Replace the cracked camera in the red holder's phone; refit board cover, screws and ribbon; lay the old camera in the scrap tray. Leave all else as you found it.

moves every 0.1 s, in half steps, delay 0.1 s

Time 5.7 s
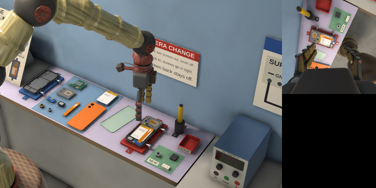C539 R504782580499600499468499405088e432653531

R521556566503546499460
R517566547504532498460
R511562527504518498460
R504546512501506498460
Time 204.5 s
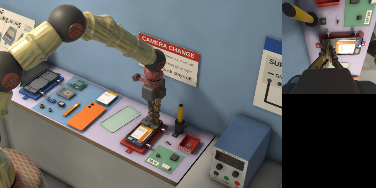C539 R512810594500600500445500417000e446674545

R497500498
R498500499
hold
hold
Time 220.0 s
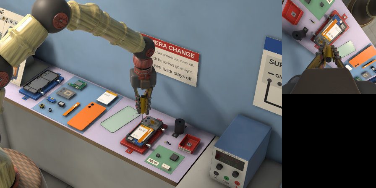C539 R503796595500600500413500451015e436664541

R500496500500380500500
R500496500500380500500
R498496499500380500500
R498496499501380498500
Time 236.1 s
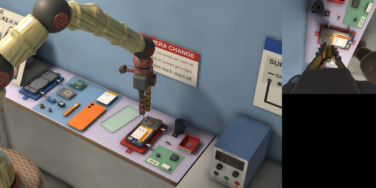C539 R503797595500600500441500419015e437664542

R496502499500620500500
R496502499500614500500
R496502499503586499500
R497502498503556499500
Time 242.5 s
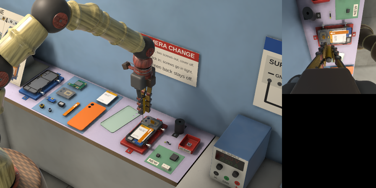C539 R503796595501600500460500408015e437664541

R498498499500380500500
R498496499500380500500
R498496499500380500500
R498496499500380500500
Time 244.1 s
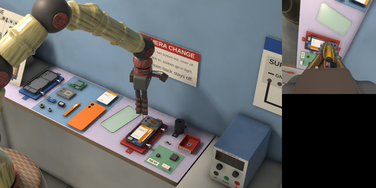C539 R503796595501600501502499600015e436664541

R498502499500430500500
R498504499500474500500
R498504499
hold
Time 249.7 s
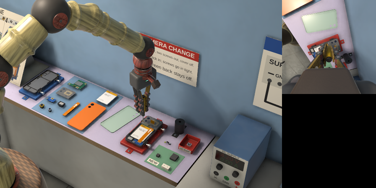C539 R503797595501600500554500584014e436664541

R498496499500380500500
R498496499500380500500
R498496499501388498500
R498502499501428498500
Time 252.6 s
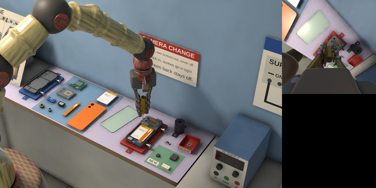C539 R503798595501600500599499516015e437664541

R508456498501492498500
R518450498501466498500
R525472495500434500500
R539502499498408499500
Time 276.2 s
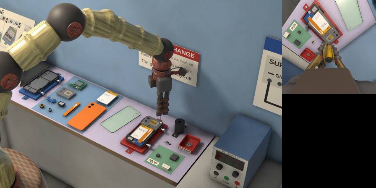C539 R520798595502600502471498596015e446671542

hold
R498502499500548500500
R498502499502596501500
R498502499502616501500
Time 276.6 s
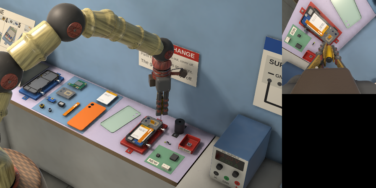C539 R520798595502600502504498600015e446671542

R498500499501618503500
R498500499502618504500
R498500499503618502500
R498500499502618501500
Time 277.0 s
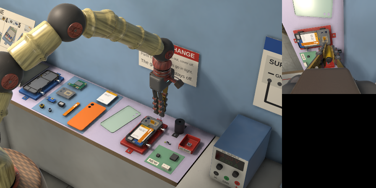C539 R521798595502600502578498563015e446672542

R498500499502618501500
R498500499502618501500
R497500498502618501500
R497500498503618502500
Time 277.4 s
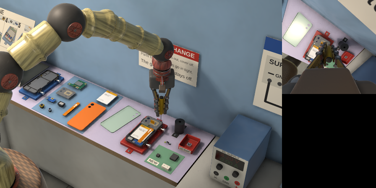C539 R521798595502600501598498482015e446672542

R497500498503618502500
R497500498503618502500
R497500498501618503500
R497500498501618503500
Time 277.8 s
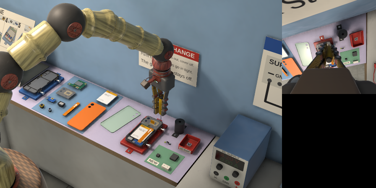C539 R521798595502600501551500414015e446671542

R497500498502618501500
R497500498502618501500
R497500498502618501500
R497500501501618503500
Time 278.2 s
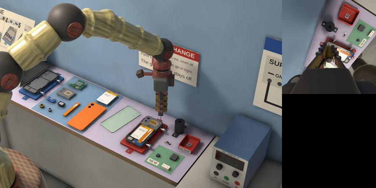C539 R520798595502600501469502405015e446671542

R497500501502618501500
R496500499502618501500
R497500498503614502500
R498500499502586501500
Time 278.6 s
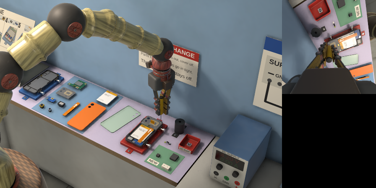C539 R520798595502600502408502461015e446671542

R498500499502554501500
R497496501500526500500
R497492498500502500500
R497490498498454499500
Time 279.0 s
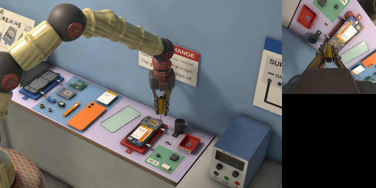C539 R520798595501600501402502483015e446671542

R497492498499408497500
R497494498499384497500
R498496499498380499500
R498496499498380499500
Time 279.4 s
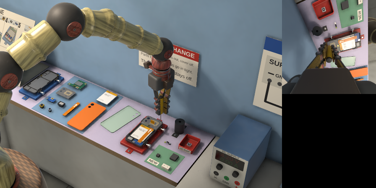C539 R520797595501600501450502413015e446671542

R498498499498380499500
R498496499499380497500
R499496497499380497500
R498496499499380497500
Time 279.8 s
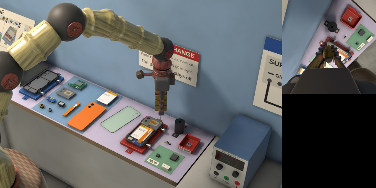C539 R520797594502600502535501406015e446671542

R498496499498380496500
R500496500498380496500
R498496499498380499500
R497496501498380499500
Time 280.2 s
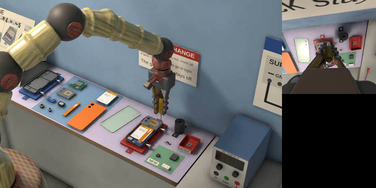C539 R521797595502600501590499457015e446671542

R498496499499380497500
R498496499499380497500
R497496501499380497500
R497496501498380496500
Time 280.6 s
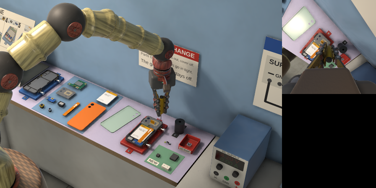C539 R521797595502600502590498543015e446671542

R497496501498380496500
R497496501499380497500
R497496501498380499500
R497496498499380497500
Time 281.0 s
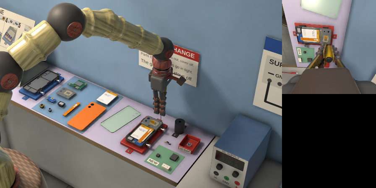C539 R521797595502600502514498599015e446671542

R498498499499388497500
R497500498498430499500
R497504498500474500500
R497504501
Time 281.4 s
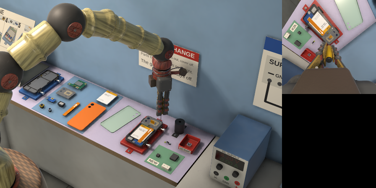C539 R520798595501600502471498596015e446671542

R498500499500500500500
hold
hold
R498502499500548500500
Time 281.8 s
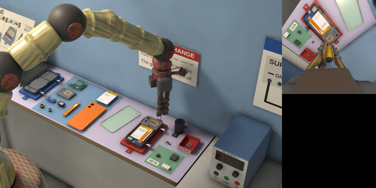C539 R521798595501600502471499596015e447672542

R498504499502596501500
R498504499502616501500
R498504499502618501500
R498504499502618501500
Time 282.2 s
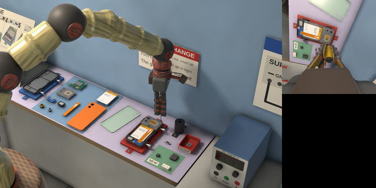C539 R521798595502600502554498584015e447672542

R498504499502618501500
R498504499502618501500
R499504497503618502500
R498504496503618502500
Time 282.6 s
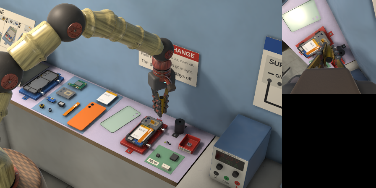C539 R521798595502600501597498525015e447672542

R497504498502620501500
R497504498502620501500
R497504498502618501500
R497504498503618502500
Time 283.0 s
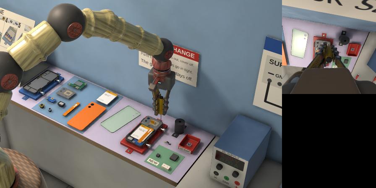C539 R521798595502600501582499443015e446672542

R497504498503618502500
R497504498502618501500
R497504498501620503500
R497504498502620501500
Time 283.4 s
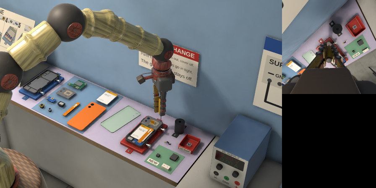C539 R520798595501600501500501400015e447672542

R497504498503618502500
R497504498502618501500
R498504499502622501500
R496504499502622501500
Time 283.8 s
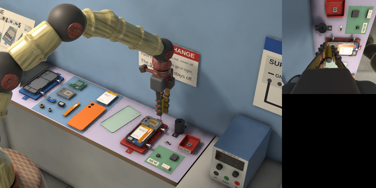C539 R521798595502600501433502426016e447672542

R496502499502616501500
R497502498502588501500
R497502498502558501500
R497502498502530501500
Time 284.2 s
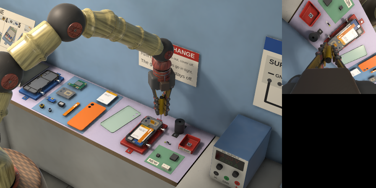C539 R520798595502600501402502482015e446672542

hold
hold
R498496499
R498492499500494500500
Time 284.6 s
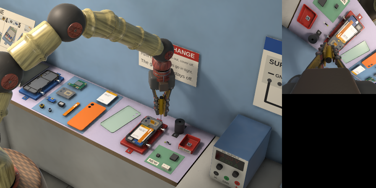C539 R520798595501600502401502484015e447672542

R498490499498454499500
R497490498499408497500
R497494498499384497500
R497496498498380499500
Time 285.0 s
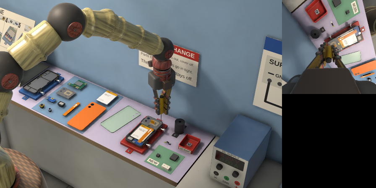C539 R520797595502600502432502426015e446671542

R498498499498380499500
R498498499498380499500
R498496499499380497500
R498496499499380497500
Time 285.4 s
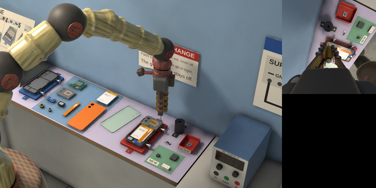C539 R520798595501600501503501400015e446671542

R497496498499380497500
R498496499498380496500
R498496499498380496500
R498496499497380498500
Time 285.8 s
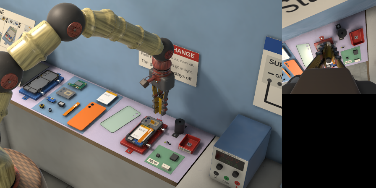C539 R520798595502600501585499448015e446671542

R498496499498380499500
R498496499498380499500
R498496499499380497500
R497496501499380497500
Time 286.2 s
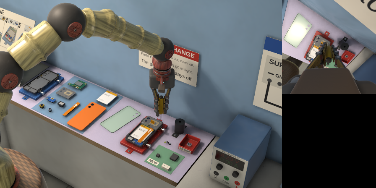C539 R521797595502600502594498533015e446671542

R497496501499380497500
R497496501499380497500
R498496499499380497500
R498496499499380497500
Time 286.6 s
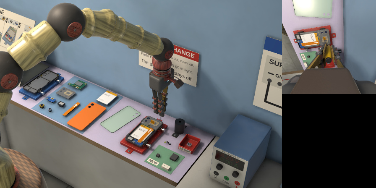C539 R521797595502600502535497594015e446671542

R498496499498380496500
R497498498497388498500
R496502499498430499500
R497504501500474500500
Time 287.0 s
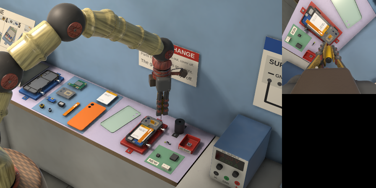C539 R521798595502600501473499596015e446672542

R498502499
hold
hold
R498502499500544500500
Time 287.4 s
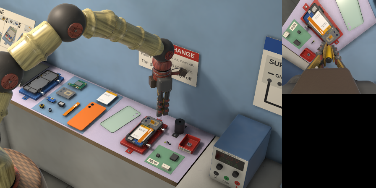C539 R521798595502600502471499596015e447672542

R498504499502588501500
R498504499502606501500
R497504498502608501500
R497504498501610503500
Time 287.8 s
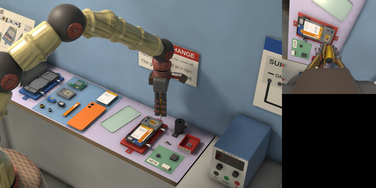C539 R521798595502600502538497593016e447672542

R497502498501612503500
R497502498502612501500
R498500499502606501500
R497500498502582501500
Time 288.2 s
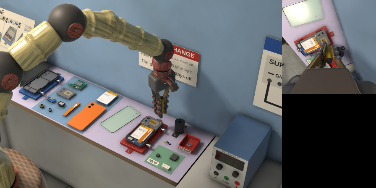C539 R521799595502600501592498540015e447672542

R497500498502556501500
R498500499500530500500
hold
hold
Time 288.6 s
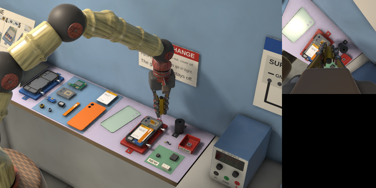C539 R521799595502600501599498516015e447672542

R497494498
R497486498
R497472498500510500500
R499456497499518502500
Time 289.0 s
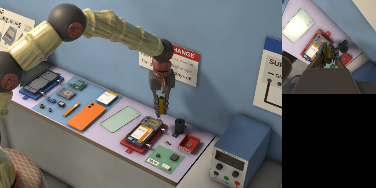C539 R521799595502600501599498514015e446671542

R507444497499528502500
R519434493499540502500
R542432491498556499500
R553476485499568502500
